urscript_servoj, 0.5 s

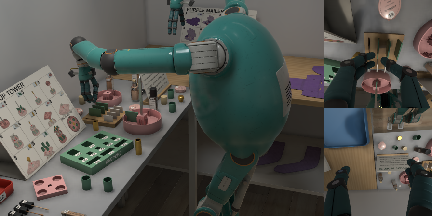R joints 91 100 -52 123 116 -101 -40, 335 -332 310, 0 -1 -100, 0 100 -1, 126, tips 0 -75 146, 12 74 147, -12 74 147. L joints 91 29 -67 52 -92 97 -49, 566 98 102, -18 1 -98, 0 -100 -1, 12, tips 0 15 145, 12 -14 147, -12 -14 147. Torso joints 468. Base. Camera -414 1702 914, 35 -84 -42, -93 -37 -4
servoj([1.5853, 1.7472, -0.9096, 2.1449, 2.0278, -1.7659, -0.7064]) # right
rq_move(0) # right
set_thumb([0.000, -0.075, 0.146]) # right
set_index([0.012, 0.074, 0.147]) # right
set_middle([-0.012, 0.074, 0.147]) # right
servoj([1.5952, 0.5036, -1.1653, 0.9034, -1.6077, 1.6946, -0.8506]) # left
rq_move(231) # left
set_thumb([0.000, 0.015, 0.145]) # left
set_index([0.012, -0.014, 0.147]) # left
set_middle([-0.012, -0.014, 0.147]) # left
set_torso([0.468])
set_base([0.000, 0.000, 0.0000])

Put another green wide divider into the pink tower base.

servoj([1.5556, 0.4819, -1.1799, 0.8741, -1.6257, 1.6421, -0.8778]) # left
